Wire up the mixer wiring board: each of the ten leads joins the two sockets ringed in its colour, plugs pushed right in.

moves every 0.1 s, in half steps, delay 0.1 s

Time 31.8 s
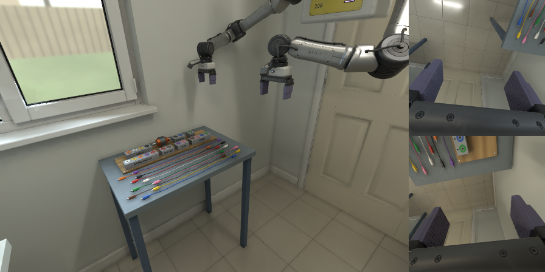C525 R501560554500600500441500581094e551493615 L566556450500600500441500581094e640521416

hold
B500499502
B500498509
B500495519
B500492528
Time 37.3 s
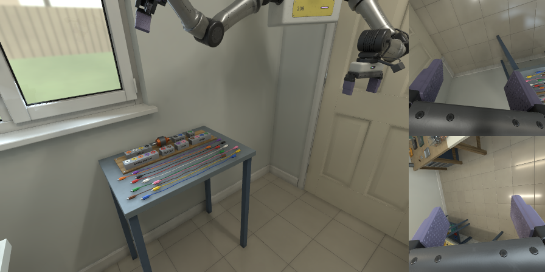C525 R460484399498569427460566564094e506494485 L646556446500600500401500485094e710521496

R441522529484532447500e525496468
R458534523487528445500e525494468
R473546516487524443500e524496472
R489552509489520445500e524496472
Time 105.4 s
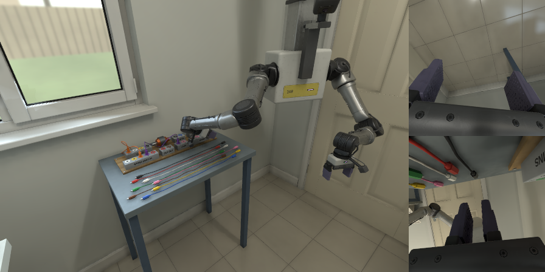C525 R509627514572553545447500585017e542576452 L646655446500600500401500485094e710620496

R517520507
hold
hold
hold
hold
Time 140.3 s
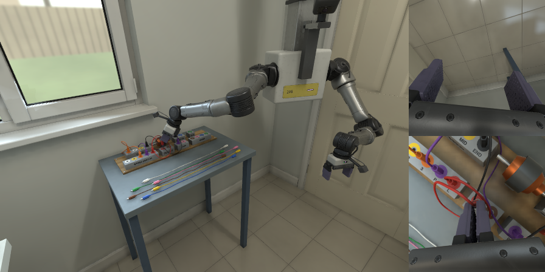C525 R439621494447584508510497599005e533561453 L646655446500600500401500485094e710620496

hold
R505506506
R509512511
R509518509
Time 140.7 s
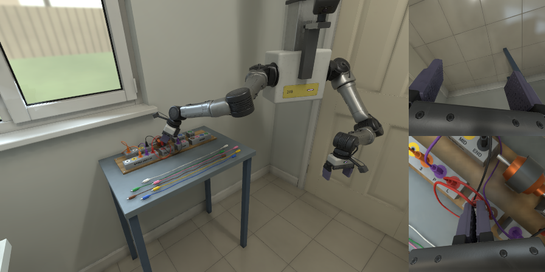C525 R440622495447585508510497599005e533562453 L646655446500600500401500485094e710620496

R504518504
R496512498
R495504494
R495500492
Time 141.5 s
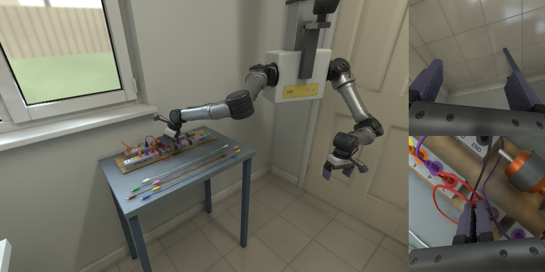C525 R439626494447585508510497599004e533564453 L646655446500600500401500485094e710620496

R504518498
R506524499
R508528499
R508526499
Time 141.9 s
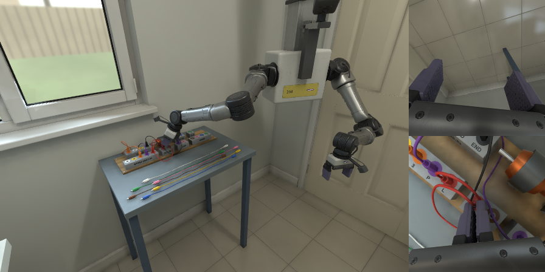C525 R439627494446584508511497599004e534566453 L646655446500600500401500485094e710620496

R508526499
hold
hold
R508528499
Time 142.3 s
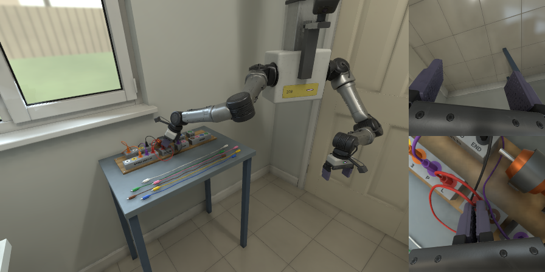C525 R439627494445583509511497599004e534566453 L645655446500600500401500485094e710620496

hold
R508530499
R510530499499500492500
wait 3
R504516500500500496500
R502504500500500500513
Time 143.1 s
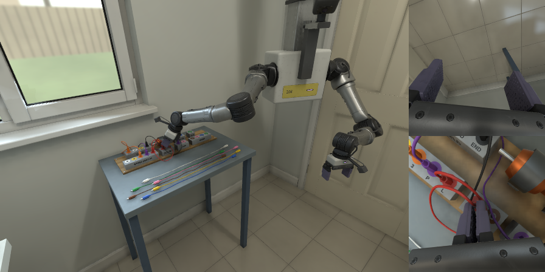C525 R439627494444583509511497599004e534567453 L645655446500600500401500485094e710620496

R500502500
hold
hold
hold
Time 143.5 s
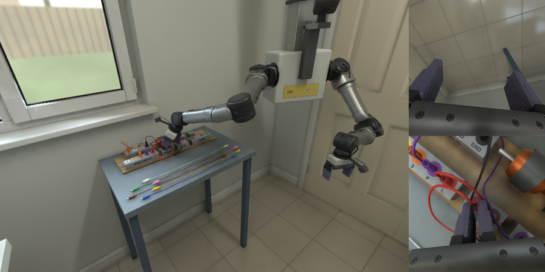C525 R439628494444582509511497599017e534567453 L646655446500600500401500485094e710620496

hold
R502498500
R514482499
R528464496
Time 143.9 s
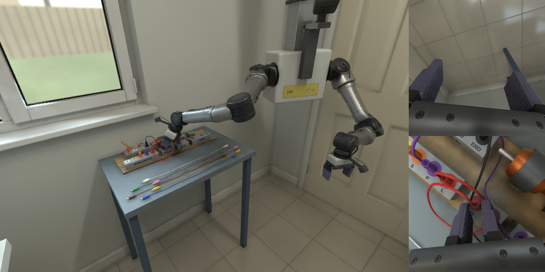C525 R440626494444583509511497599017e535566453 L646655446500600500401500485094e710620496

R553450494500500498500
R573446496499498494500
R592452500498490478500e542436481
R602462505497480462500e523422488
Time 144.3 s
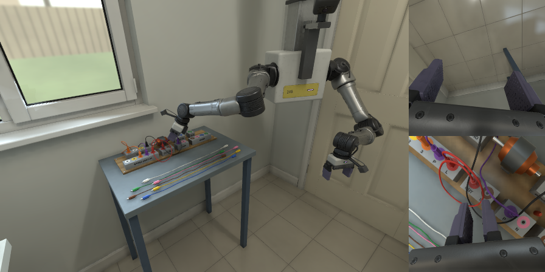C525 R454616493450586506508497600017e544556448 L646655446500600500401500485094e710620496

R600474508498476450500
R592486510501472442500
R585494511503472438500
R579498511507472438500
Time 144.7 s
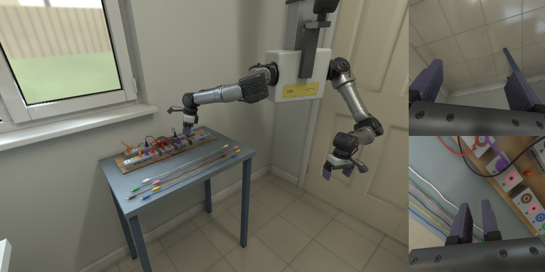C525 R474612495485599500488498599017e544543448 L646655446500600500401500485094e710620496

R573504510511472439500
R569508510513470439500
R567510512515470439500
R565512512519472441500
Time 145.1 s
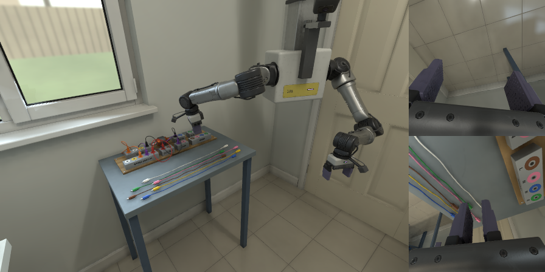C525 R489613497527596511466499594017e540542449 L646655446500600500401500485094e710619496

R563518511523472444500
R563522509525472444500
R565528512529472446500
R565534512530472450500
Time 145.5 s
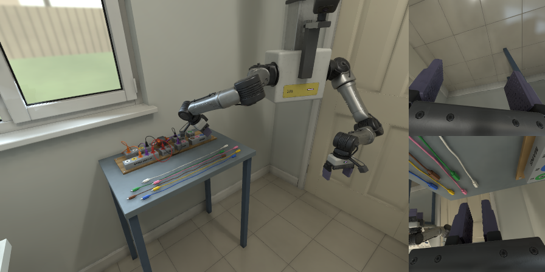C525 R502617500557574535448500585017e542551449 L646655446500600500401500485094e710619496

R565542512527476460500
R561548513521482470500
R547546512511492483500
R529538510504498494500
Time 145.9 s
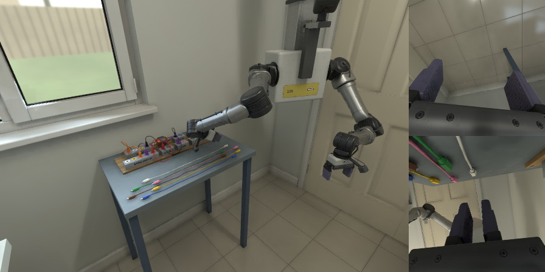C525 R515628502566553553437500578017e549562448 L647655446500600500401500485094e710619496

R511522507
hold
hold
R500500498
hold
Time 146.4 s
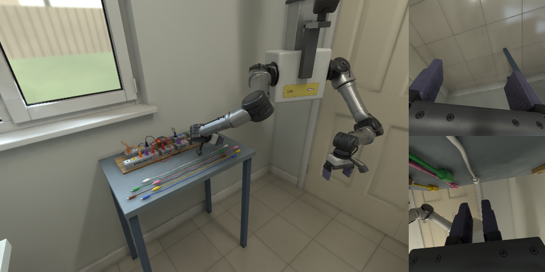C525 R516630503566553553437500578017e549564448 L646655446500600500401500485094e710619496

R500500500
R505506506500502500495
R517518517500506500500
R524528524500508500500e492512503
R524532524500508500500
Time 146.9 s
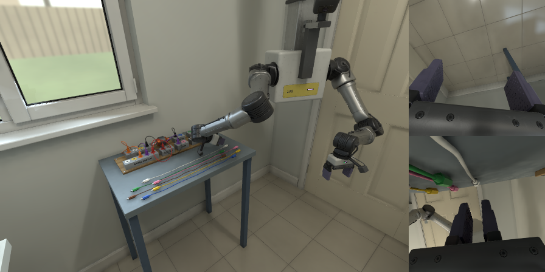C525 R519633506568553551440500580012e549566448 L646655446500600500401500485094e710620496

R517530515500506500500
R509526509
R504522502
R500516500
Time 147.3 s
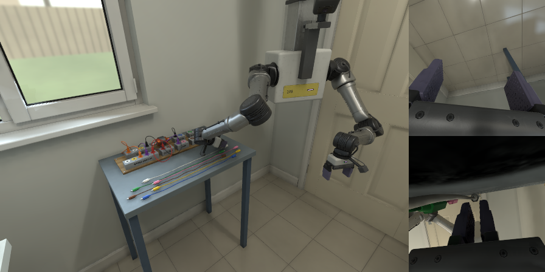C525 R522638508569553549442500581012e548570449 L646655446500600500401500485094e710620496

R500510500
hold
hold
R500500500500500500488
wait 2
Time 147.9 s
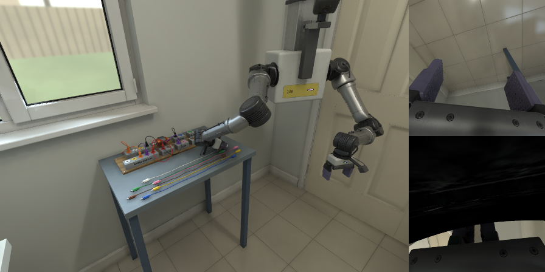C525 R522640508569553549442500581012e548571449 L646655446500600500401500485094e710620496

hold
hold
hold
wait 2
R490478495
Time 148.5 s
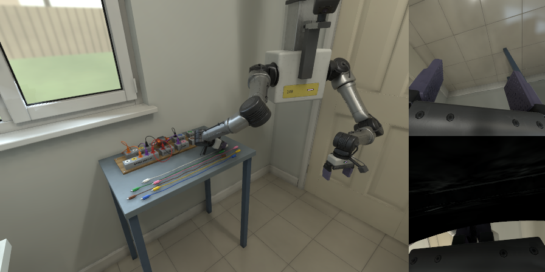C525 R521640508569553549442500581005e548571449 L646655446500600500401500485094e710620496

R479456492
R455440486500502502500
R435434484498504504500
R411432484493510509500
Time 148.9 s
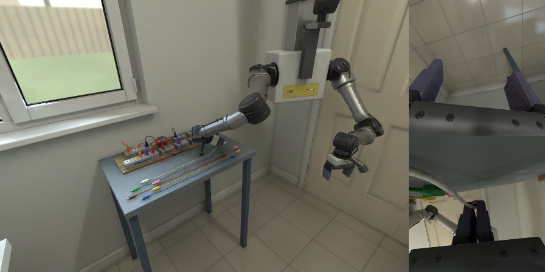C525 R515630506569554549442500582005e544564449 L646655446500600500401500485094e710620496

R395436485489516517500
R387446488486522527500
R388454491483528535500
R390462493481532539500e429452534
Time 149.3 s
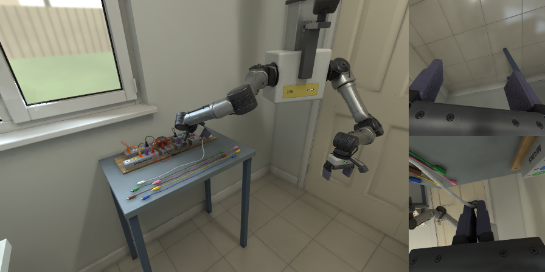C525 R493618503565567535453499588005e529555454 L646655446500600500401500485094e710620496

R390468493482534543500
R392472491484534547500
R394476491486536549500
R396482491490538549500
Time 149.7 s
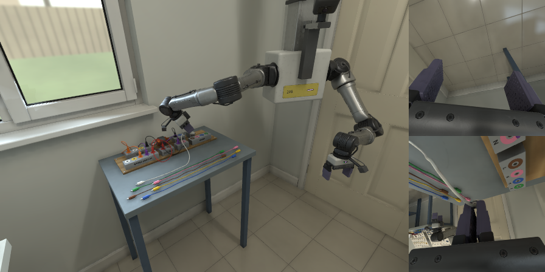C525 R471611501547588512476500597005e518547461 L646655446500600500401500485094e710620496

R396486491494538552500
R399490487495538554500
R401494486499538554500e496500504
R399500485503538554500
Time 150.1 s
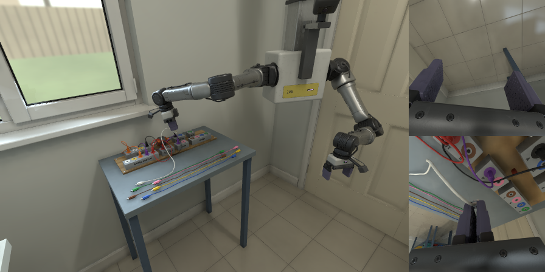C525 R447607499509600499507500600005e514547463 L646655446500600500401500485094e710620496

R399504483507538555500
R397508481510538553500
R395516479512538551500
R393524481516536548500
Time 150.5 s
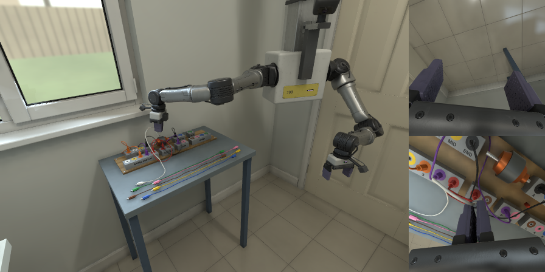C525 R428608496477597506530501595005e513555464 L646655446500600500401500485094e710620496

R393532481516532544500
R401540484513524533500
R415546489510516523500
R440546495505508512500
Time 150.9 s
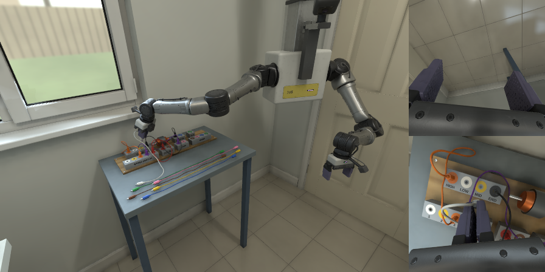C525 R407615493456587523549501587005e507569472 L646655446500600500401500485094e710620496

R464542499e471520538
R484528499
hold
hold
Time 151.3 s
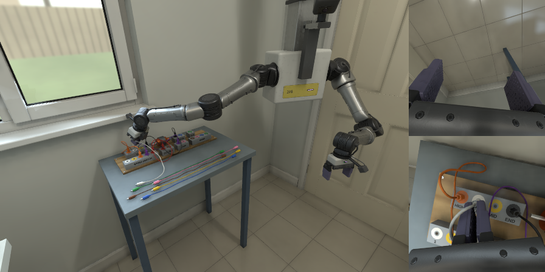C525 R400622493453585525550502586005e503572477 L646655446500600500401500485094e710620496

hold
hold
hold
hold
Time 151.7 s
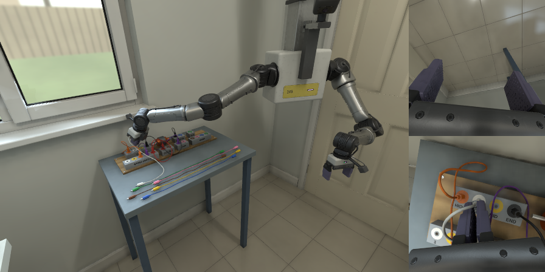C525 R400622493453585525550502586005e503572477 L646655446500600500401500485094e710620496

R500506500
R500512502
R500514502
R500514500
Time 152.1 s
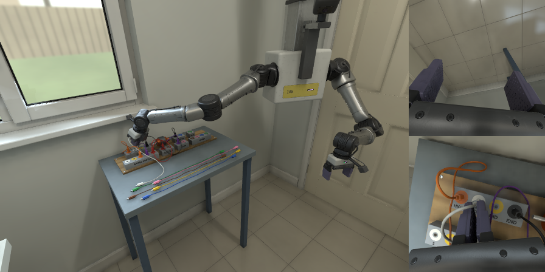C525 R400624493453585525550502586005e502573478 L646655446500600500401500485094e710620496

R500516498
R500516498
R502516500
R504518498
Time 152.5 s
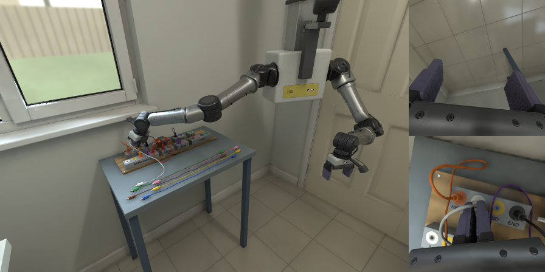C525 R400626493453585525550502586005e503575478 L646655446500600500401500485094e710620496

R506524497
R508530497
R510528497
R510526495
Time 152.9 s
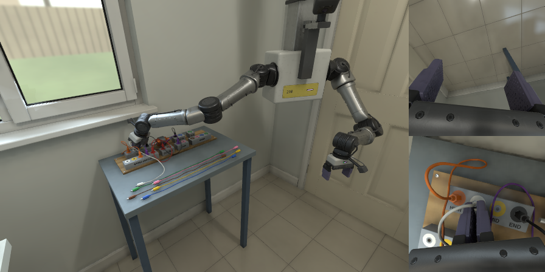C525 R400628493451583526551502586005e504577478 L645655446500600500401500485094e710620496

R510528495
hold
hold
R506514499498500496500
R502504500500500500512
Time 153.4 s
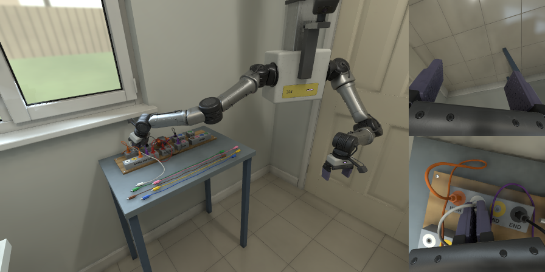C525 R400628493451583527551502586005e504577478 L645655446500600500401500485094e710620496

R500502500
hold
hold
hold
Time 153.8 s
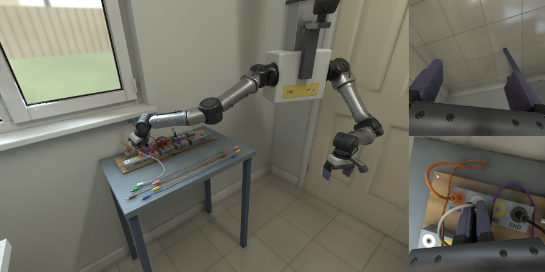C525 R400628492451583527551502586017e504577478 L646655446500600500401500485094e710620496

hold
R502496500
R511480493
R526462482
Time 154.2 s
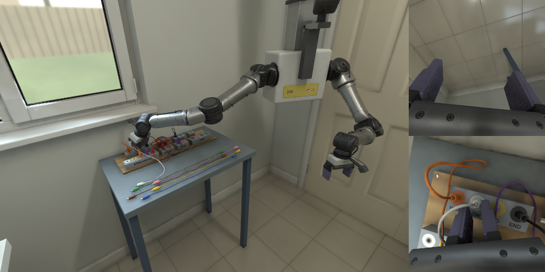C525 R401627492451583527551502586017e504576477 L646655446500600500401500485094e710620496

R549448468498504498500e543466443
R572444460497510494500e560458433
R597454464489524485500
R615468472484536477500
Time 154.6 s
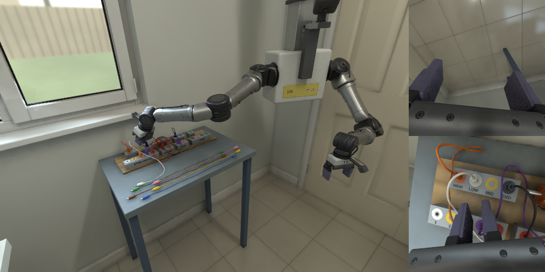C525 R415616485457586527557503582017e516569464 L646655446500600500401500485094e710620496

R621480474480546474500
R617486470476550474500
R612492459472550474500e549448466
R605494451470552475500e545446472
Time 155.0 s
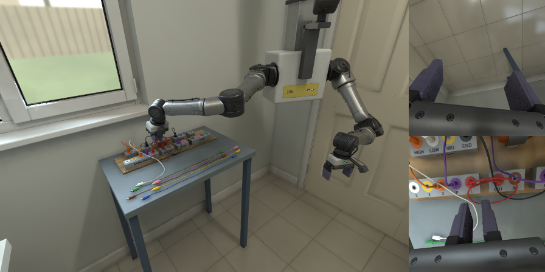C525 R439612479482596521581503558017e527559455 L646655446500600500401500485094e710620496

R594498438468552479500e544448476
R582500431463554483500
R567502423461554485500
R551504418461554489500
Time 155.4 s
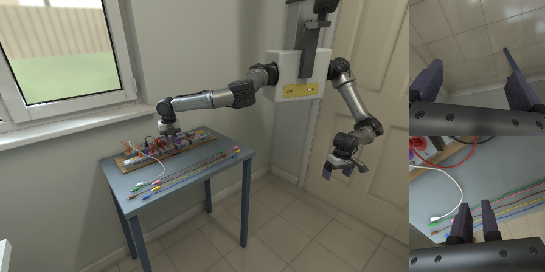C525 R456612465498600499597502523017e536549451 L646655446500600500401500485094e710619496

R533504414460554493500
R517506415458554498500
R497508421458556502500
R482508426459556507500e504480500
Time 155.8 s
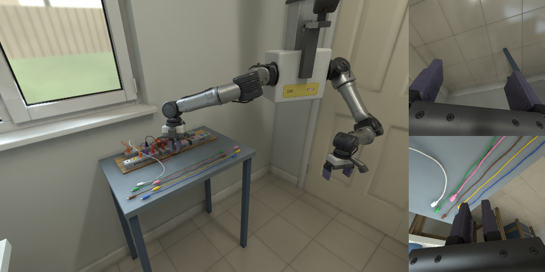C525 R460613447494595470598501483017e540544450 L646655446500600500401500485094e710619496

R465510435459554513500
R452512446460554517500
R441514463462556521500
R434518478466556525500
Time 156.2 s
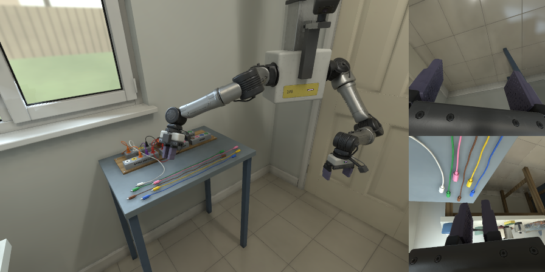C525 R451616436469582452584500445017e539543450 L646655446500600500401500485094e710620496

R428522496469556530500
R425526510471554532500
R430536520475552532500
R438544523481546531500
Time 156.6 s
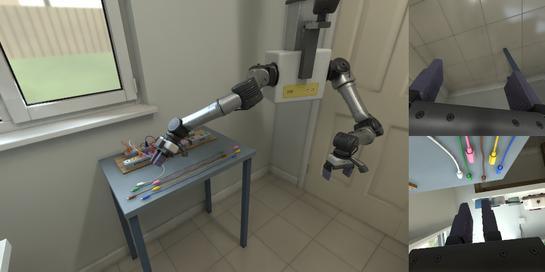C525 R436621436435561455556500417017e539555450 L646655446500600500401500485094e710620496

R459548509490528519500
R480544494497512510500
R491526491
hold
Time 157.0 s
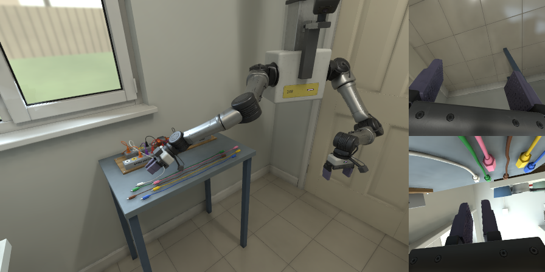C525 R431630436424553462544500410017e539568451 L646655446500600500401500485094e710620496

hold
hold
hold
R483512491500498500496
R467524483
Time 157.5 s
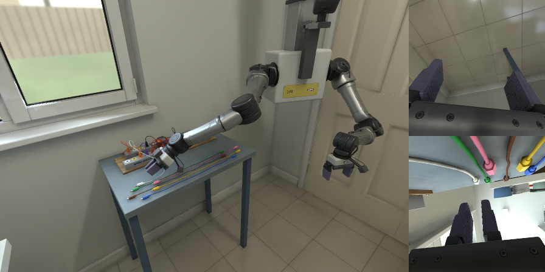C525 R430630436424553462545500411017e538569452 L646655446500600500401500485094e710620496

R461530483500498500500
R467532485
R481530490
R492526495
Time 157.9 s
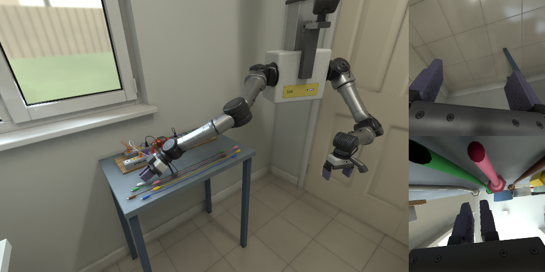C525 R423637433424553461546500411013e530574457 L646655446500600500401500485094e710620496

R500518498
R500512500
R500506500
hold
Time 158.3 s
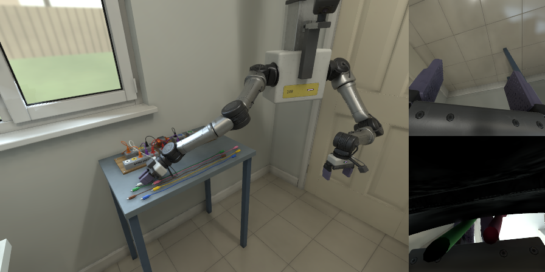C525 R423640432424553461546500411013e529576458 L646655446500600500401500485094e710620496

hold
R500500500500500500487
hold
hold
hold
